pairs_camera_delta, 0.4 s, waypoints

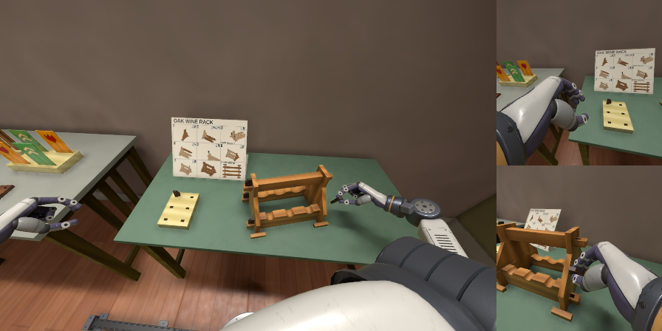R 367 129 653, -71 40 57, -16 -89 43, 4, tips 16 36 124, 24 55 126, 5 55 125, -10 43 56, -22 42 51. L -480 134 453, 44 28 85, 38 81 -46, 26, tips 15 -26 124, 23 -67 126, 6 -68 125, -10 -40 66, -21 -39 60. Base. Head -23 44. Camera 1493, 0 -72 -69

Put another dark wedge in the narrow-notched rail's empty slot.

R: position x=-10 y=+25 z=+29 rotation rx=+0.7 ry=-1.8 rz=+0.7 grip=-4 thumb thumb_x=+3 thumb_y=+20 thumb_z=-8 index index_x=-2 index_y=-11 index_z=-4 middle middle_x=+0 middle_y=-9 middle_z=-4 ring ring_x=+0 ring_y=-1 ring_z=+0 little little_x=+0 little_y=+0 little_z=+0 | L: grip=+1 index index_x=+0 index_y=+0 index_z=+0 middle middle_x=+0 middle_y=+0 middle_z=+0 ring ring_x=+0 ring_y=+0 ring_z=+0 little little_x=+0 little_y=+1 little_z=+1 | head pan=+0.1 tilt=+0.0
